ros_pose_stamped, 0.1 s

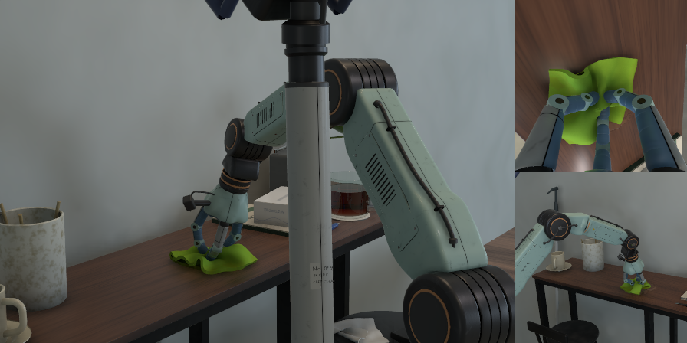R 576 286 1018, 19 29 -94, 98 -7 18, 8, tips 0 -11 143, 11 6 143, -8 9 143. Camera -1041 400 1539, 97 -12 -22, -13 -99 -1
pose: {position: {x: 0.5756, y: 0.2861, z: 1.0176}, orientation: {x: -0.710, y: -0.682, z: -0.173, w: 0.037}}
gripper: {position: 0.0076}
thumb: {thumb_x: 0.0000, thumb_y: -0.0111, thumb_z: 0.1430}
index: {index_x: 0.0112, index_y: 0.0061, index_z: 0.1433}
middle: {middle_x: -0.0076, middle_y: 0.0086, middle_z: 0.1426}

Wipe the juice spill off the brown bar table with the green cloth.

pose: {position: {x: 0.5719, y: 0.2601, z: 1.0145}, orientation: {x: -0.710, y: -0.682, z: -0.169, w: 0.039}}
gripper: {position: 0.0000}
thumb: {thumb_x: 0.0000, thumb_y: 0.0044, thumb_z: 0.1340}
index: {index_x: -0.0104, index_y: -0.0059, index_z: 0.1281}
middle: {middle_x: 0.0101, middle_y: -0.0060, middle_z: 0.1284}
